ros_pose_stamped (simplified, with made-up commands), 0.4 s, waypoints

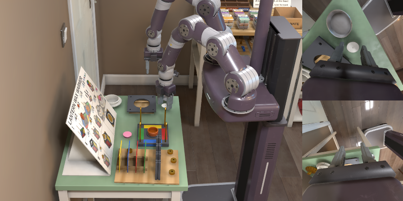R 346 -348 103, 0 0 -100, -100 9 0, 48. L 307 -154 25, 0 0 -100, -59 81 0, 52. Base. Camera 552 1551 1213, -9 -82 -56, -100 9 1
right_pose: {position: {x: 0.3459, y: -0.3480, z: 0.1032}, orientation: {x: 0.675, y: -0.738, z: -0.002, w: 0.000}}
right_gripper: {position: 0.0478}
left_pose: {position: {x: 0.3068, y: -0.1542, z: 0.0251}, orientation: {x: 0.308, y: -0.951, z: -0.002, w: 0.000}}
left_gripper: {position: 0.0521}
base: {forward: 0.0000, left: 0.0000, turn_left: 0.000}

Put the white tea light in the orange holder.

right_pose: {position: {x: 0.3457, y: -0.3478, z: 0.1033}, orientation: {x: 0.675, y: -0.738, z: -0.002, w: 0.000}}
left_pose: {position: {x: 0.3067, y: -0.1540, z: 0.0212}, orientation: {x: 0.308, y: -0.951, z: -0.002, w: 0.000}}
left_gripper: {position: 0.0331}
